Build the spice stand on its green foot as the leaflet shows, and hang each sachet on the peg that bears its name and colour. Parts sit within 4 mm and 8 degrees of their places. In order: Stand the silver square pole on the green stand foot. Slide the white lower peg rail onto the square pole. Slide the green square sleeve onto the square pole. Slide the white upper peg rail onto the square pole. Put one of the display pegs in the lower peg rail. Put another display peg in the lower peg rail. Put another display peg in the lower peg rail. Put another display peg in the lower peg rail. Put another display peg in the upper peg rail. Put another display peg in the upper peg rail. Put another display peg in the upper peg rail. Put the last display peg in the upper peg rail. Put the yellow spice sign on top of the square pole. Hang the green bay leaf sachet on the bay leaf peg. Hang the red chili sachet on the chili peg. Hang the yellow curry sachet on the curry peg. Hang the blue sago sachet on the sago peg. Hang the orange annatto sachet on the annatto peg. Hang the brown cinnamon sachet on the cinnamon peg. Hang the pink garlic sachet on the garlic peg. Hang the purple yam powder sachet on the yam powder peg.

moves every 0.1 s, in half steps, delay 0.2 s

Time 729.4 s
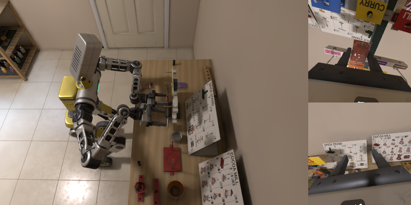C557 R505746384593536501505489401072e412761336 L512794445600500494506500600050e454799520

hold
hold
L500504500e501494499
L500506500
L503506500
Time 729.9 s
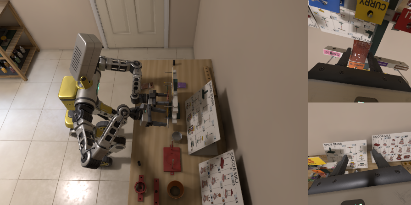C557 R505746384593536501505489401072e412761336 L512794445600500494506501600049e454799520

L501506499500500500523
L500504500
hold
hold
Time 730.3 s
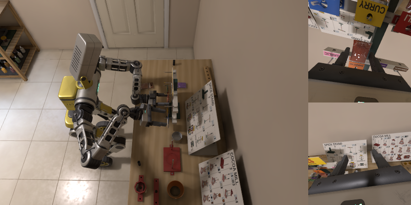C557 R505746384593536501505489401072e412761336 L513796445600499494506501600072e454799520

hold
hold
hold
L487500501
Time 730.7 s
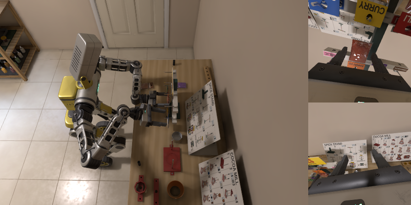C557 R505746384593536501505489401072e412761336 L513796445600500494506501600072e454799520

L472500503
L455504505500500503500
L446512511500500508500e497508506
L452528525500498517500e496510521
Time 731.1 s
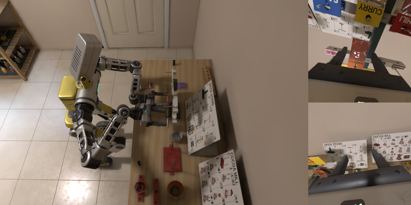C557 R505746384593536501505489401072e412761336 L508796446600500494506501600072e454800521

L466544539498498527500
L480554548498498533500
L490558549498500535500
L492558552497500537500
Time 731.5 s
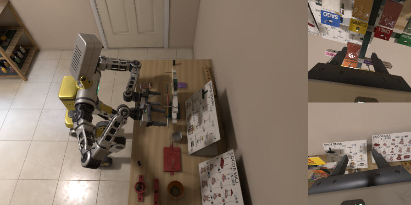C557 R505746384593536501505489401072e412761336 L498805453598519495505502600072e452804528

L491556554498498538500e482508548
L488552554500498537500e482502548
L487550555498498535500e478504549
L487550558498496535500
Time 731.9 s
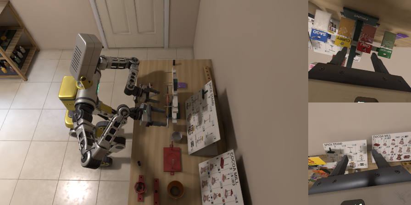C557 R505746384593536501505489401072e412761336 L497816464590542495503505600072e448806536

L487548558500496537500
L482546556498498538500
L481544558500498537500
L479542562500496537500
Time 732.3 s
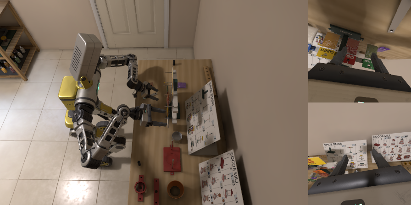C557 R505746384593536501505489401072e412761336 L493828478573568496499507600072e441807550

L478540561500496537500
L475536561500496537500e475486541
L471532562500496537500
L467524563501496538500
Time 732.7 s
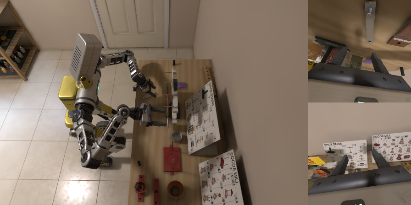C557 R505746384593536501505489401072e412761336 L488836490554584497496506600072e437807557

L460518562501496538500
L454506559501496535500
L447498555501496535500
L447496546502496534500
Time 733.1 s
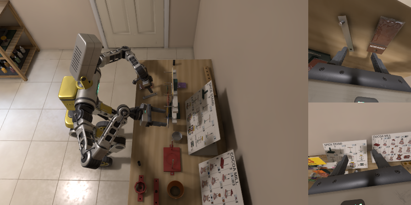C557 R505746384593536501505489401072e412761336 L479841505525597498490504599072e429803567

L451500539502498531500
L463504525503498523500
L477508511500498514500
L490506504
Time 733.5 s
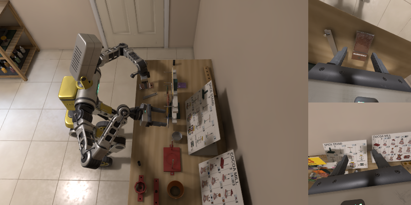C557 R505746384593536501505489401072e412761336 L469840514503600500488500599072e425801571

L499502501501500501500
L500500500
hold
L500502500
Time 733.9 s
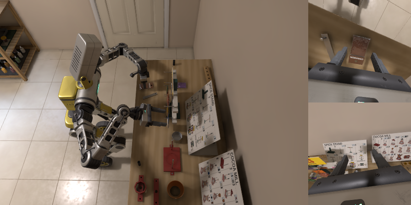C557 R505746384593536501505489401072e412761336 L467841514500600500488500599072e425801571

L499510499
L499518499500500500497
L499528499
L499534499500500500497
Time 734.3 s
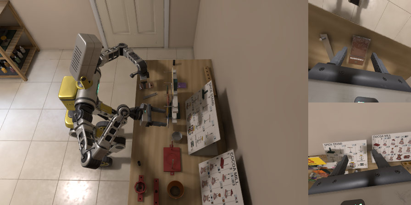C557 R505746384593536501505489401072e412761336 L467843514500600500488500599069e425802571

L500530500
L500522500500500500497
L500512500
L500504500500500500497
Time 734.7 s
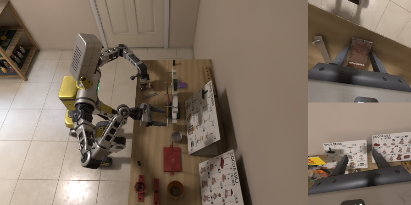C557 R505746384593536501505489401072e412761336 L467850514500600500488500599063e424804571

hold
L500500500500500500497
hold
L500500500500500500497
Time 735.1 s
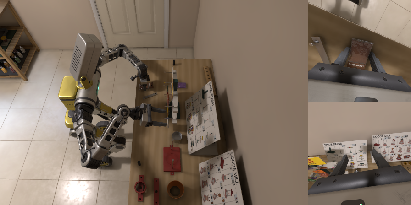C557 R505746384593536501505489401072e412761336 L467850514500600500488500599058e423804571

hold
hold
L500500500500500500497
hold
hold
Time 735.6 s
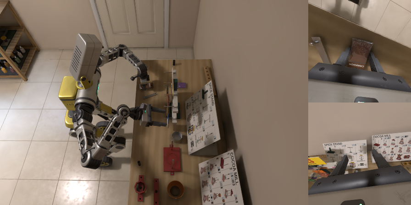C557 R505746384593536501505489401072e412761336 L467850514500600500488500599055e424804571

L500500500500500500497
hold
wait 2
L500488500500500500497
L500472500499500499496
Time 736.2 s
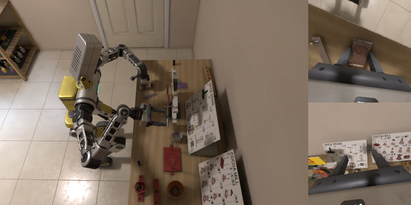C557 R505746384593536501505489401072e412761336 L467850514500600500488500599051e424804571

L506450500499500493508
L510436502500502489508
L520438503500502477500
L530448505500502469500e491474517
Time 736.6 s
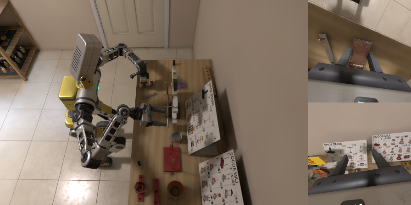C557 R505746384593536501505489401072e412761336 L468840514505600500488501599049e424801572

L538454505499504465500
L542460503499504465500
L544466496499504465500
L545468486499504465500
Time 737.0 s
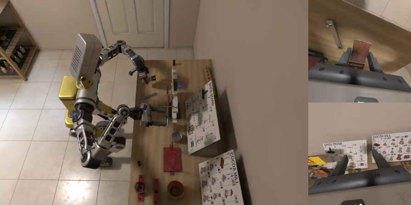C557 R505746384593536501505489401072e412761336 L476830515530595499491504600049e422796575

L547472476500502463500
L546474472500502463500
L543478469502504465500
L541480468502504465500
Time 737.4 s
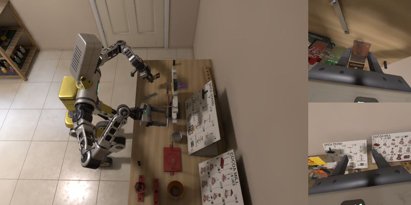C557 R505746384593536501505489401072e412761336 L486823511555583498495505600049e424797573

L541480465502502465500
L540480464502502465500
L537478464500502463500
L534474464500502463500
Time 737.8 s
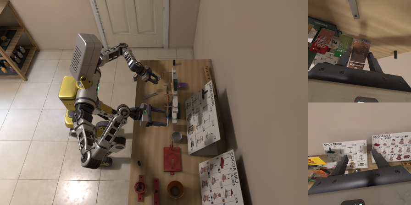C557 R505746384593536501505489401072e412761336 L495819503575566498498505600049e428801569

L530470465502502465500
L524466465502502465500
L512458469502502465500e513508482
L497450475502502465500e509504489
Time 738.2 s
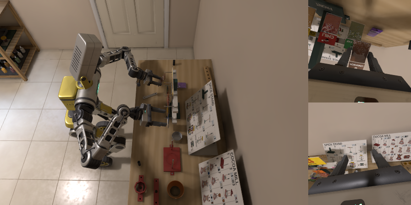C557 R505746384593536501505489401072e412761336 L502812495590543497501504600049e431806563

L492446483503502463500e503506494
L492446489502502465500e500506497
L503450494502500467500e500502497
L511456497502500470500e500500500
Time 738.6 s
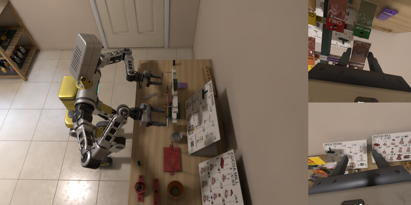C557 R505746384593536501505489401072e412761336 L501801491598517497503502600049e433807562

L513470499502500479500
L511482500502500487500
hold
hold
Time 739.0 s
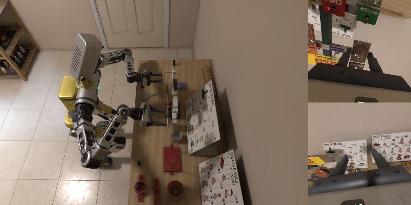C557 R505746384593536501505489401072e412761336 L503794490600500497503500600049e433807561

hold
L508498500500500497500
L517498500499500496500
L523502497
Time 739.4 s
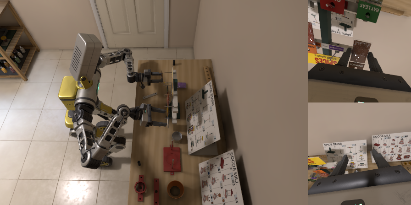C557 R505746384593536501505489401072e412761336 L504793490600499497503500600049e433807561

L524504499
L525504500
L525504500
L524502499
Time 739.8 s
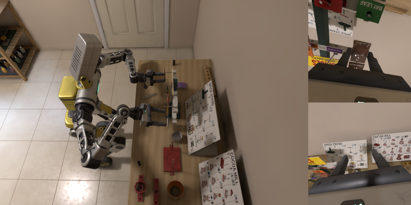C557 R505746384593536501505489401072e412761336 L510794490600498497503500600049e434807560

L518500499
L510500499
hold
hold
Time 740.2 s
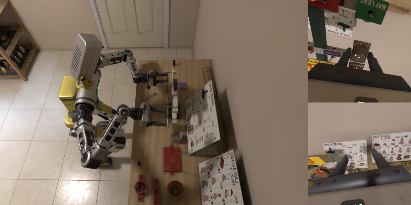C557 R505746384593536501505489401072e412761336 L514794490600498497503500600049e435807559

L501504501
L503508500
L503508500
L501506499500502500523
hold
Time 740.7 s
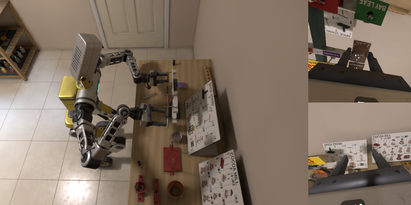C557 R505746384593536501505489401072e412761336 L514795490600498497503500600049e435808559

hold
hold
hold
hold
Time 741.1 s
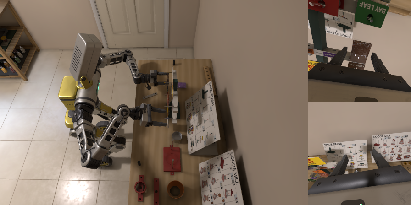C557 R505746384593536501505489401072e412761336 L514796490600498496504500600072e434808559

R499506490503502503500 L487500501e499496504
R497514477507504507500 L469502502e493498510
R496526456513510510500 L446502505e483504514
R495536441518514516500 L435502511e476504521
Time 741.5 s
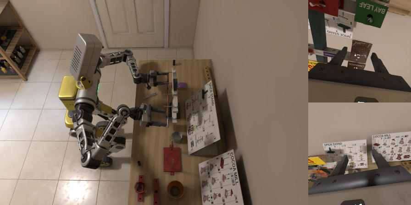C557 R505746383593537500504490401072e411761336 L513796490600498496504500600072e434807559

R492544429521516519500 L447498526e469496531
R491548422522518520500 L470498543e463484542
R491550419522522520500 L496494568e450470555
R492550421522522520500 L516494588e438454563
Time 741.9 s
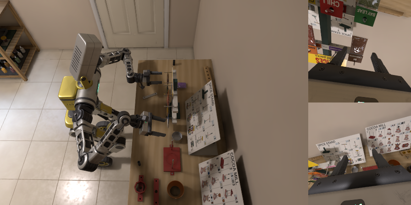C557 R503755369587549497494504400072e405765333 L500796494600498496504500600072e427806567

R491550422522522520500 L524492599
R488552422520524520500 L527492602
R487554423518526519500 L524492596
R487554423518526519500 L522494585
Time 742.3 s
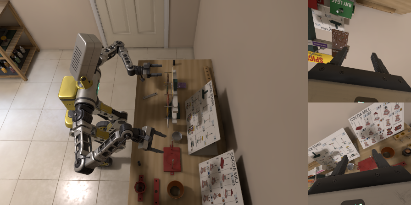C557 R501766351578563492475519405072e401769331 L504794514600498496504500600072e412796581

R485554425518526519500 L515496561
R484556426517528517500 L509496538
R484558429515528519500 L504498518
R484560429515528519500
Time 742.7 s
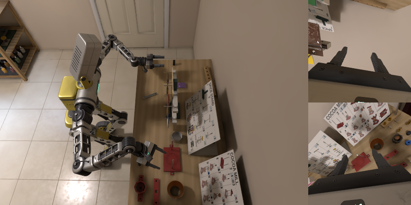C557 R498778334566574488454527416072e399771330 L508793530600498496504501600072e403790585

R481562432514530517500
R478562435511530517500
R475564437511530517500
R474568442510532516500
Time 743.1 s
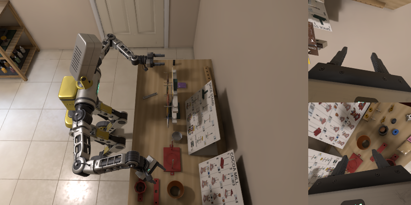C557 R494792318551584484433528432072e399772330 L508793532600498496504500600072e402789585

R472568443510532516500
R468568444507532516500
R465568447507532516500
R461568449505534514500
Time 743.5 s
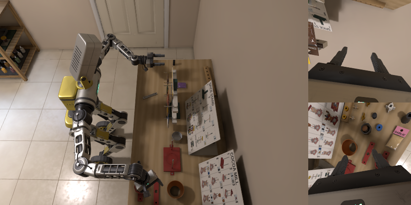C557 R488807305536591480415523453072e400774330 L508793532600498496504500600072e402789585

R457568453504534516500e504502501
R451566456504534516500e501502504
R445564461503532514500e496506499
R440562467500532514500
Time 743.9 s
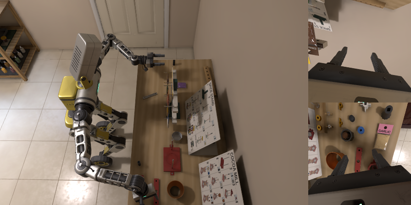C557 R479822294519595477404514477072e401775330 L508793532600498496504500600072e402789585

R441558471500532514500
R448550475498528513500
R463538483497520508500
R480524488499512504500
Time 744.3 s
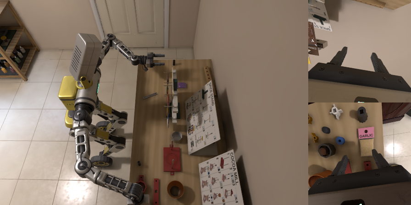C557 R468835287505597475400505499072e399777330 L508793532600498496504500600072e402789585

R492510494
hold
R500500500500500500500
hold
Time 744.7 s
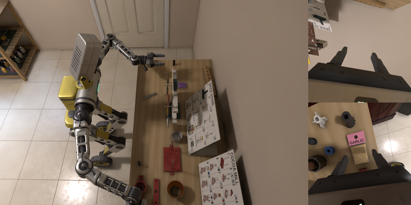C557 R462840284498597474400500509072e399778330 L508793532600498496504500600072e402789585

hold
R501508501
R504518501501500501497
R504530501
R504536501
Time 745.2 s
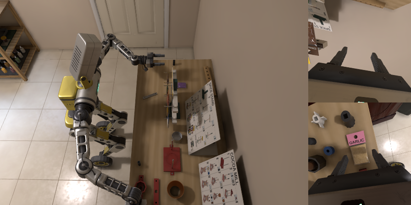C557 R463842285497597474400500510071e400778330 L508793532600498496504500600072e402789585

R501530501500500500497
R500522500
R500512500500500500497
hold
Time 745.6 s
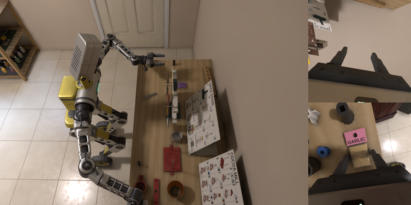C557 R463849285497597475400499510066e402780331 L508793532600498496504500600072e402789585

R500500500500500500497
hold
R500500500500500500497
hold
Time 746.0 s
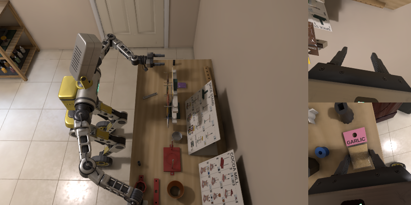C557 R463850285497597475400499510060e402780331 L508793532600498496504500600072e402789585

R500498500500500500497
hold
hold
R500500500499500499497
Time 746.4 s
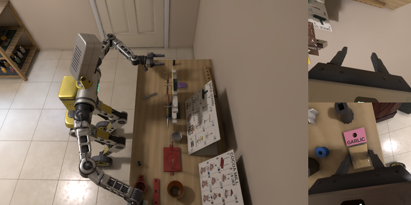C557 R463849285497597475400499510056e402780331 L508793532600498496504500600072e402789585

hold
hold
R500500500501500501497
hold
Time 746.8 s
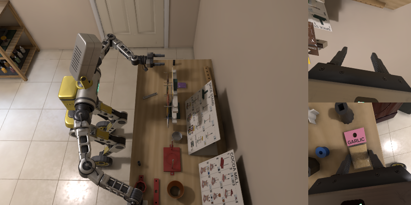C557 R463849285497597474400500510053e402780331 L508793532600498496504500600072e402789585

hold
hold
R500488500500500500497
R501472501500498500496
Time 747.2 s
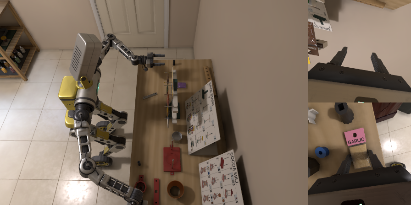C557 R463849285497597475400499510052e402780331 L508793532600498496504500600072e402789585

R501448501496494504508
R501432501490490507508
R504430510484484513500
R508434523479478515500
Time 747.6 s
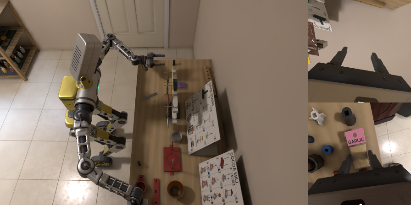C557 R463841285496596472400498506049e401778331 L508793532600498496504500600072e402789585

R517444537476476515500
R522454548476476512500
R529462555476476510500
R535468558476476507500
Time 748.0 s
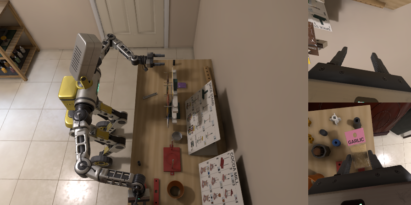C557 R467826293493588454402486489050e400776330 L508793532600498496504500600072e402789585

R535476553474474505500e516490504 Le500502500
R535482544475474503500
R535484539475474500500
R536488540473474498500
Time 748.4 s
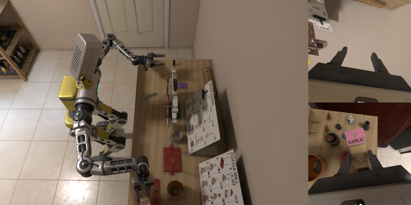C557 R474820304500577436406479474050e402775331 L508793532600498496504500600072e402790585

R538488544476474495500
R538488547477474494500
R538490550477474491500
R539490551476474490500
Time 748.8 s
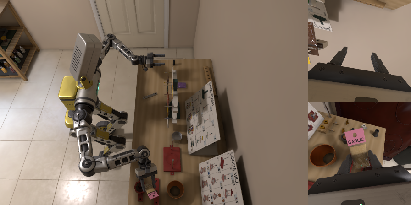C557 R482817314517563424412475460050e406775332 L508793532600498496504500600072e402790585

R539490557478474488500
R539490560480472486500
R536490563482472484500
R535490567482472484500
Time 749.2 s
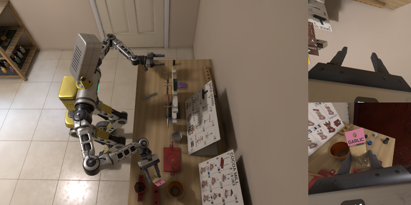C557 R491815327538547420419475447050e410776333 L508793532600498496504500600072e402790585

R532490572483472483500
R529488575485472481500
R525488577487472481500e525502509
R522486579489472480500e525498512
